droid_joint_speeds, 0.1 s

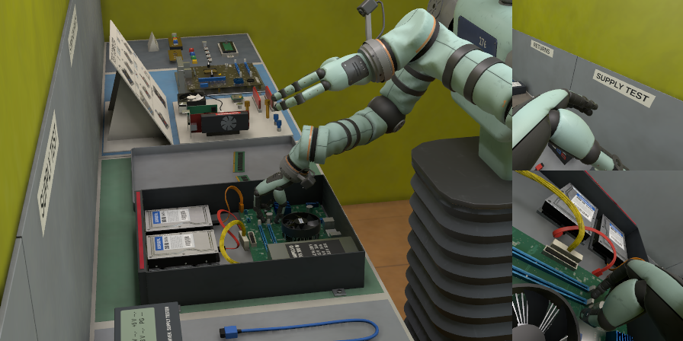R joints 19 24 -37 101 28 -100 95, 449 -169 32, -1 0 -100, 94 -34 -1, 9, tips 13 23 104, 13 54 105, 6 37 62. L joints 43 86 -17 134 69 -91 166, 484 297 487, 76 -47 -46, -54 -84 -4, 81, tips 13 10 103, 18 -89 104, 3 -89 105. Torso joints 357. Base. Camera 705 1477 898, -13 -90 -41, -99 15 -2

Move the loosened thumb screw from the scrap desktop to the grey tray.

[-0.08, 0.10, 0.05, 0.09, 0.03, 0.04, -0.05, 0.88, 0.000, 0.000, 0.000, 0.000, 0.000, 0.000, 0.000, 0.000, 0.000, -0.02, 0.00, 0.01, -0.01, -0.01, 0.03, -0.02, 0.00, 0.000, 0.000, 0.000, 0.000, 0.000, 0.000, 0.000, 0.000, 0.000, 0.000, 0.000, 0.000, 0.00]
